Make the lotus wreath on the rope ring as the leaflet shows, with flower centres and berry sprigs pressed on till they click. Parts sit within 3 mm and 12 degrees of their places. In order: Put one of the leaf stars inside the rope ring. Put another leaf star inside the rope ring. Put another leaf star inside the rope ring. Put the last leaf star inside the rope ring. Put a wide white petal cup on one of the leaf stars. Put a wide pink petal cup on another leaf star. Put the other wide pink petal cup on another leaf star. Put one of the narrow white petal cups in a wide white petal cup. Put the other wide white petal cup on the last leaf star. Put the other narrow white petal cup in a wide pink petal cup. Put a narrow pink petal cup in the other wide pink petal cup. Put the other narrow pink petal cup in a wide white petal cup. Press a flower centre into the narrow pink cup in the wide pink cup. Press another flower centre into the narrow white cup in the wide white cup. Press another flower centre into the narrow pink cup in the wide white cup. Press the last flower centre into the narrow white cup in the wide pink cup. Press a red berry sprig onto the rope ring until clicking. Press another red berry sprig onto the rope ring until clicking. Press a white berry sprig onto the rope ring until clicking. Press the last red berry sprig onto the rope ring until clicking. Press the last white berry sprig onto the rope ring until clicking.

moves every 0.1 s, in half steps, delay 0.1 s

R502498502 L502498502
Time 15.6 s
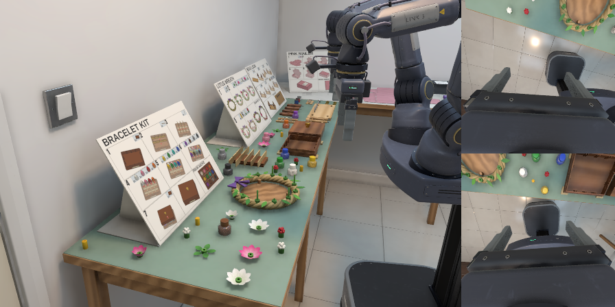C521 R583569558500600500514500599110e643493605 L566570464500600500514500599110e643495472

B504498497
B514491488
B527482478
R496502507 B538475469
B545471464
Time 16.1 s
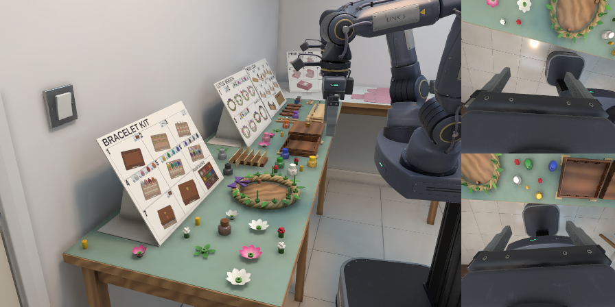C521 R574569572500600500520500598110e637493616 L553569479500600500520500598110e629495483

B546470463
B542472465
B535477470
B524485480
L507498495 B511493491
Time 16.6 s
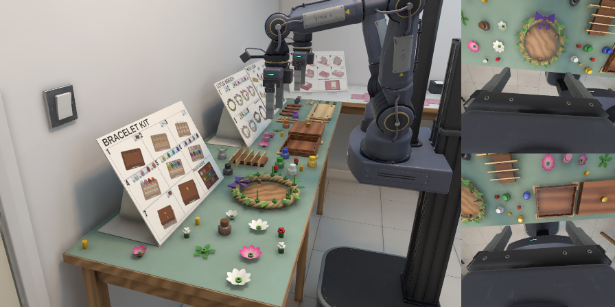C521 R559569599500600500531500595110e628493634 L527570510501600500531500595110e606495502

hold
hold
hold
R497502505
hold
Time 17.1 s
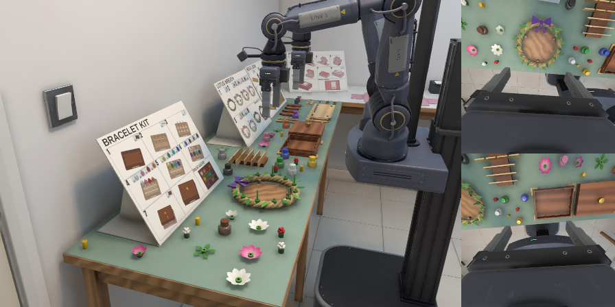C521 R559569600500600500531500595110e627493636 L526570511500600500531500595110e603495506

hold
hold
R499514524500498500460 L493510525500510500460
R494530552500498500460 L480522549502520500460
R491544574500496500460 L471530572504530503460
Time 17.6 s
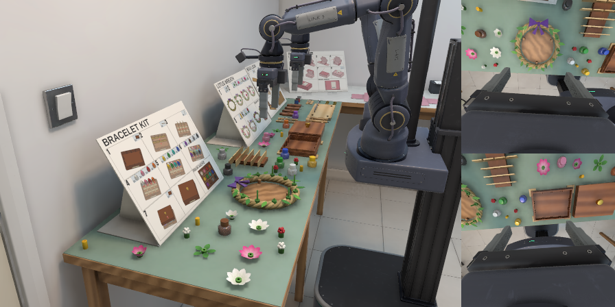C521 R558572606500600500531500595110e626493638 L524572516500600501538499592110e600495507

R491552588500494500500 L467534585504536503500
R489556594500494502500 L466538589504538503460
R489556594500496502500 L463538591504538503473
R490556592500496500460 L464538589504538503500
R490556592500494500466 L466540589504538503500
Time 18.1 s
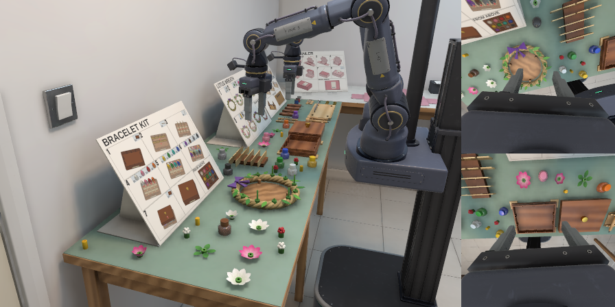C521 R555588631500600500526500597079e624496646 L514583540500600504568498573059e584499513

R488554589502494502500 L466538587505536505500
R490556590502494500500 L464536587505536505500
R490556592500496500500 L464538589504538503500
R488556591500496502500 L463540591504538503500
R488556591502494502500 L466540587504536503500
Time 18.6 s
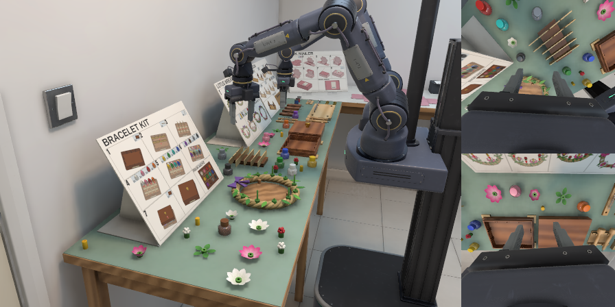C521 R552602653500600499521501598059e618500652 L505593562499600507588497548059e571505520

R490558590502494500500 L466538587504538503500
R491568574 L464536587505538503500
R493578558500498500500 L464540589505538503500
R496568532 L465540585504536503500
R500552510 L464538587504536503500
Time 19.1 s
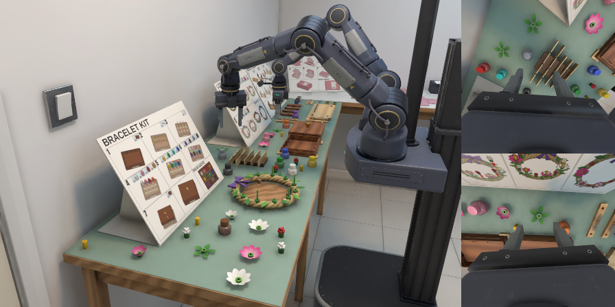C521 R549621673501600499517501598059e608509661 L495604586501599511599498514059e555519534

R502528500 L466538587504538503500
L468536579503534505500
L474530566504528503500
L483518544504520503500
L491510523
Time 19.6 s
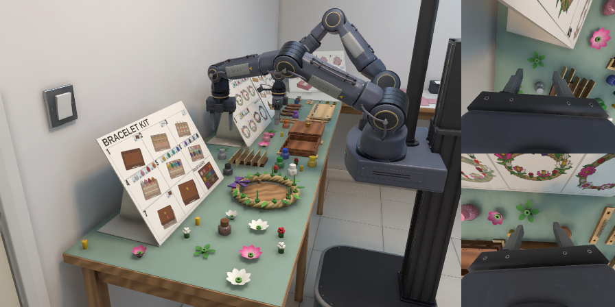C521 R549626674500600500517500598059e604513663 L486614608503599513598499482059e545538551

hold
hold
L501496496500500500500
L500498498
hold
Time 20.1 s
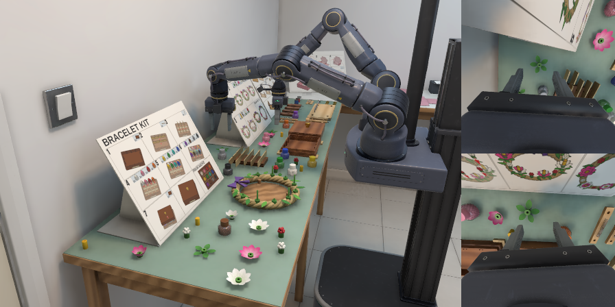C521 R549626674500600500517500598059e604513663 L485615609503599513598500480059e545541554

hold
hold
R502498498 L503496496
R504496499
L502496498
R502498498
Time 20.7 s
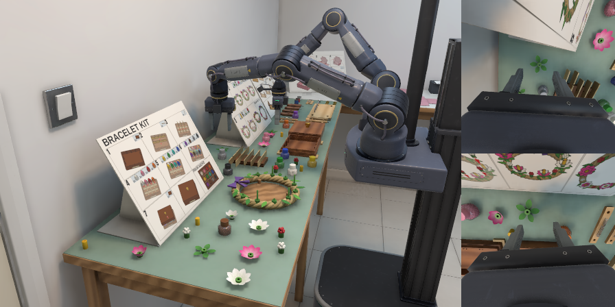C521 R549626674500600500518500598059e604512663 L485615609503599513598500480059e545541554

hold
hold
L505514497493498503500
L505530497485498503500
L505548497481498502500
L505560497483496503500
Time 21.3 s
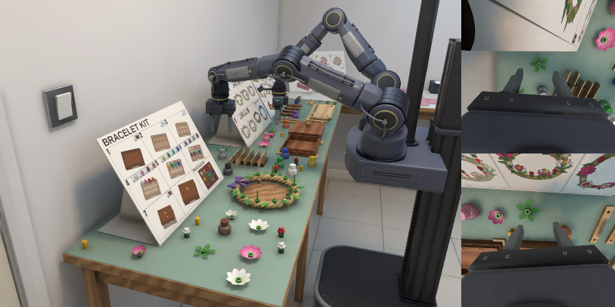C521 R549626674500600500517500598059e605512663 L486619609501600506598500481059e545544558

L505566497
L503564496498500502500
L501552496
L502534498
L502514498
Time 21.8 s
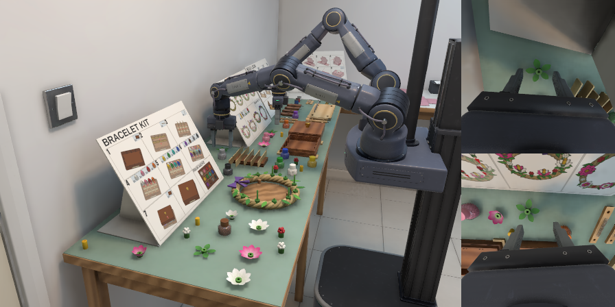C521 R549626674500600500517500598059e605512663 L486635609500600500598500482059e544551561

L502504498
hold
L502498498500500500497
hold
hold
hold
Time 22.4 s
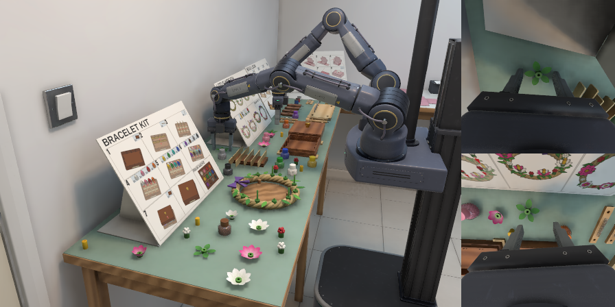C521 R549626674500600500517500598059e605512663 L486637609500600500598500482057e544552561

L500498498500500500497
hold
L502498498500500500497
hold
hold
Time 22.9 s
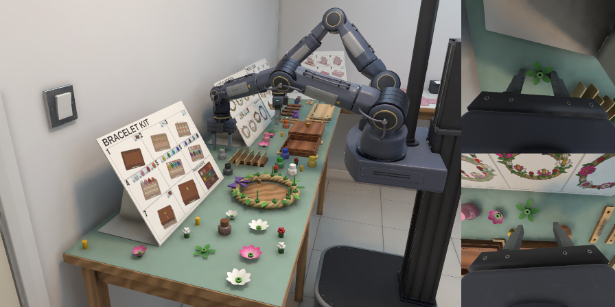C521 R549626674500600500517500598059e605512663 L486637609500600500598500482051e543552561

hold
R500480498
R499460496
R486448489
R473454482
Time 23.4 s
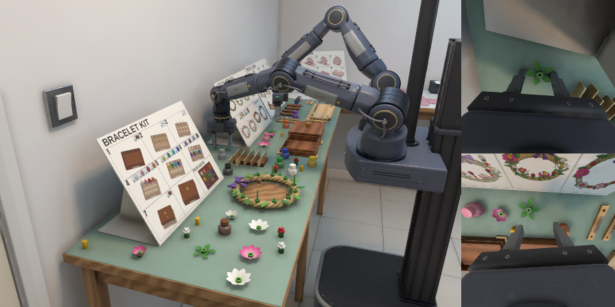C521 R549621674500600500517500598059e606511662 L486637609500600500598500482051e543552561

R471496480
R479542484
R489550492
R498536498
R502516500
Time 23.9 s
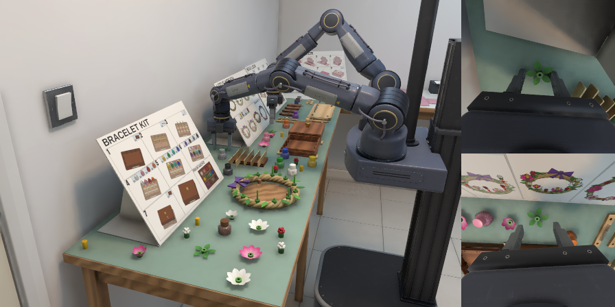C521 R543625670500600500517500598059e601514660 L486637609500600500598500482051e543552561

R502504498
hold
hold
R502524498
R502548498
R500550500
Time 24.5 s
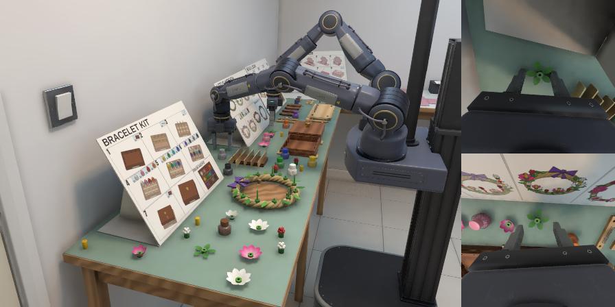C521 R543630670500600500517500598059e598517661 L486637609500600500598500482051e544552561

R500538500
R502520500
hold
R502498498
R502498498502498502497
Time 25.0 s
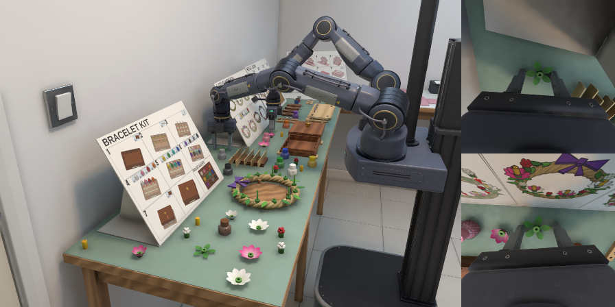C521 R543637670500600500517500598059e595520662 L486637609500600500598500482051e544552561

R500498498502498500496
R500498498500500500500
hold
hold
R502498498500500500497
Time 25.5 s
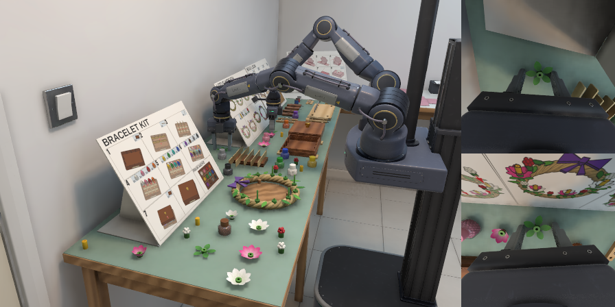C521 R543637670500600500517500599055e595520662 L486637609500600500598500482051e544552561

hold
R500498500500500500497
hold
R502498498
hold
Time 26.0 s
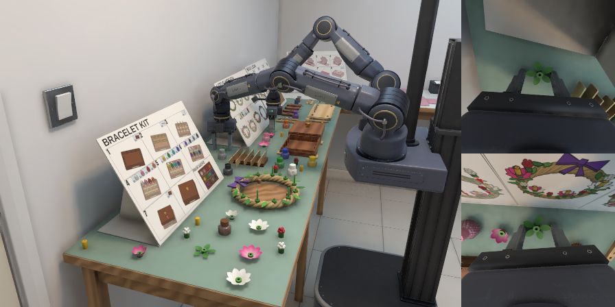C521 R543637670500600500517500599051e595520662 L486637609500600500598500482051e544552561

hold
hold
R500470500 L502472500
R502440498 L502444498
R508416489 L511418496
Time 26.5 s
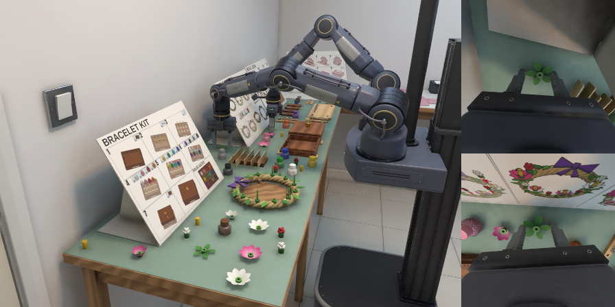C521 R542633670500600500517500599051e596519661 L486633609500600500598500482051e544551561

R515410476 L522410490500498500500
R528428451500504500500 L545426478500486500500
R544458425500508500500 L570456465500472500500
R553480411500508500500 L588478458500466500500
R556494405500508500500 L595492456500466500500
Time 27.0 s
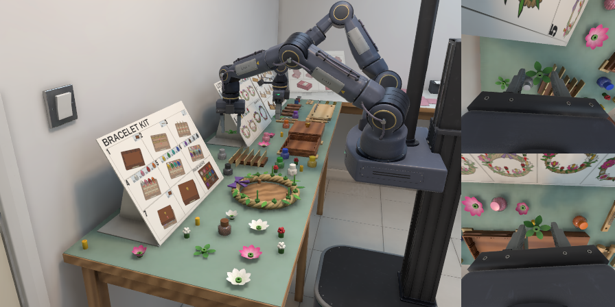C521 R550616657499600500521500598051e608506655 L498616603499600500600501496051e550531554

R553500409500508498500 L595500454500468498500
R553500409500508498500 L597500454500468498500
R553500407500508500500 L597500454500468498500
R552498413498508500500 L597500454498468500500
R542498431498506500500 L597500454498468500500
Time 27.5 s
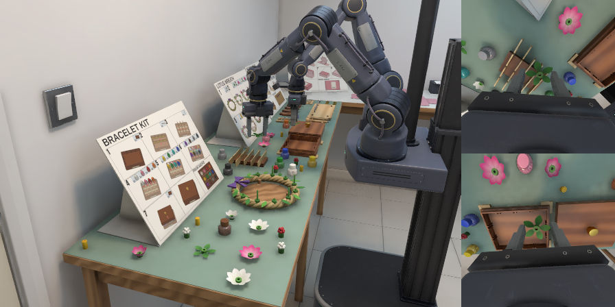C521 R565615630500600501529500596051e616498643 L526615590499600500595501530051e566509541

R530500451500504500500 L598498457500468498500
R515500475500502500500 L595498456500468498500
L590500459498470500500
R500498500498500500500 L574500466498476500500
L551498478500484498500
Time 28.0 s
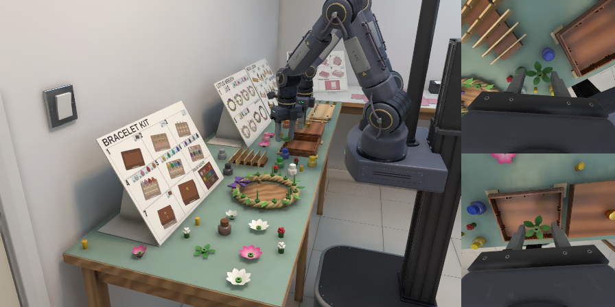C521 R569616623500600501531500595051e617497639 L549615579499600500584501554051e578500535

L525500489500492498500
L511500496
hold
hold
hold
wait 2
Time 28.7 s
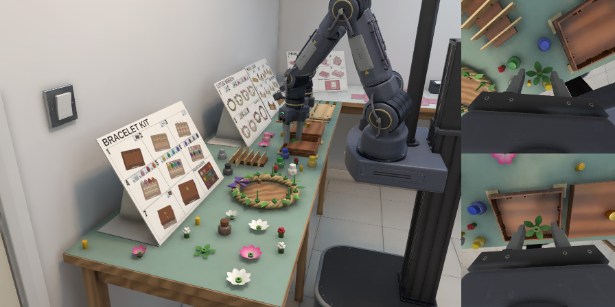C521 R569615623500600500531500595051e617497640 L553616577500600500581500558051e581498533

L500500500
hold
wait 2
B500502500
B501509500
B502520500
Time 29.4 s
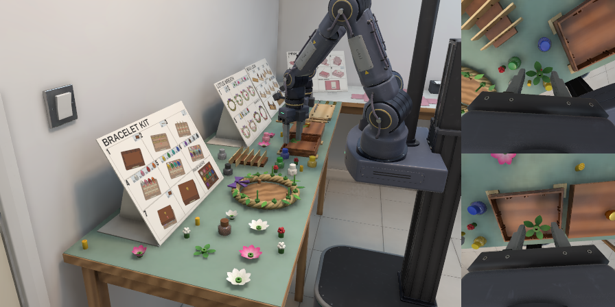C521 R569615623500600500531500595051e616497638 L553616576500600500581500558051e581498532

L501500496 B503530500
B503539499
B504547499
B505554500
B505559500
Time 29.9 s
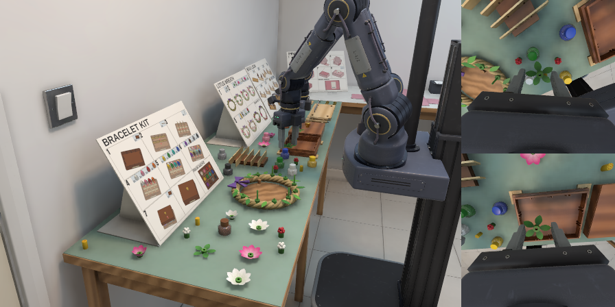C521 R562615607500600500531500595051e610497623 L546616561500600500581500558051e574498516

B505563499
B506565499
B506567500
B505566500
B505563500
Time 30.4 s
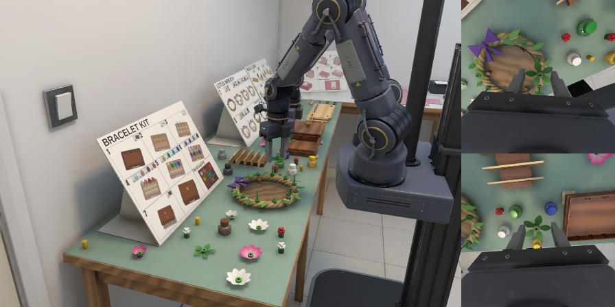C521 R548615575500600500531500595051e596497591 L532616528500600500581500558051e560498485

B505559499
B505553499
R504500503 B504547500
B503537500
B503528500
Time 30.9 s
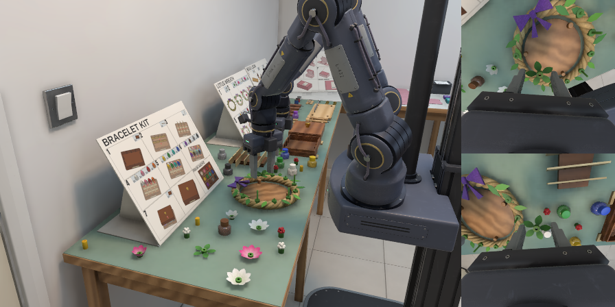C521 R535616544500600500531500595051e583497559 L519616497500600500581500558051e546498453

B502518500
B501508500
hold
hold
hold
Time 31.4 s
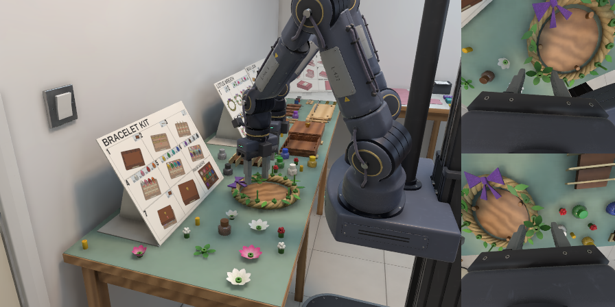C521 R532616538500600500531500595051e581497555 L516616492500600500581500558051e544498448

hold
L500502488
L502504482500498500500
L501502486
L501500494
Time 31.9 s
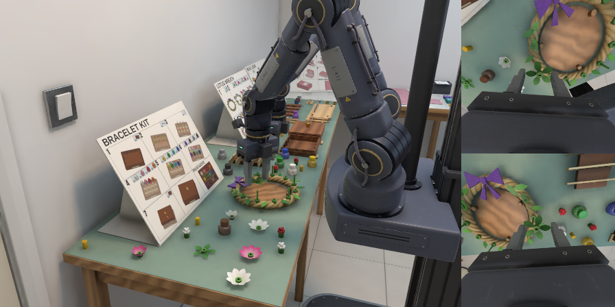C521 R532616538500600500531500595051e581497555 L516616490500600500581500559051e544498447

hold
hold
L502512498
L502526498
L502526498
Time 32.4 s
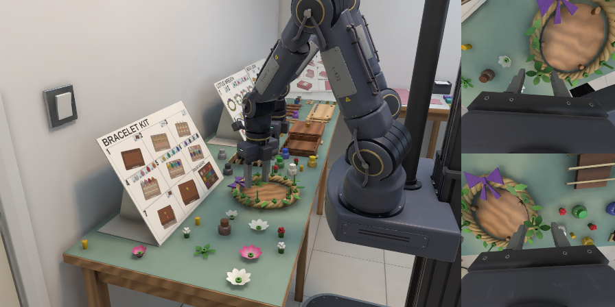C521 R532616538500600500531500595051e581497555 L516618489500600500581500559051e544498447

L502516500
L502514498
L502510500
L502506500
hold
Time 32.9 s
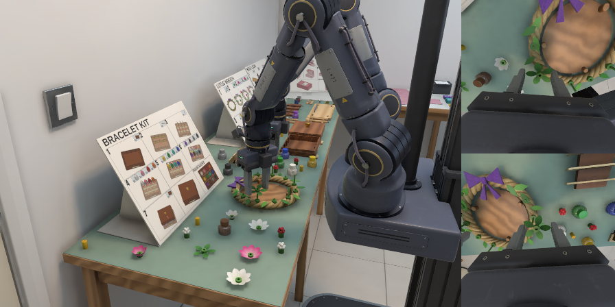C521 R532616538500600500531500595051e581497555 L516623489500600500581500559051e541500451

hold
hold
L502482500
L500468500
L502468498
L502474498
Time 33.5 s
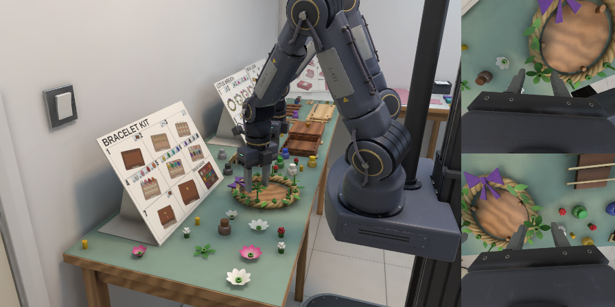C521 R532616538500600500531500595051e581497555 L516620489500600500581500559051e542499449

L502484500
hold
hold
hold
L502500498495500497500
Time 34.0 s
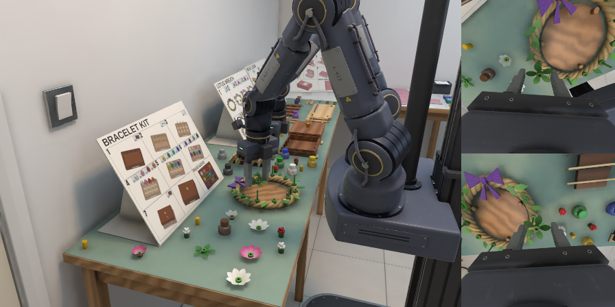C521 R532616538500600500531500595051e581497555 L516616489500600500581500559051e544498447

L502500498489500496500
L502498500483500493500
L502498500481500492500
L502498500483500493500
L500498500489500496500
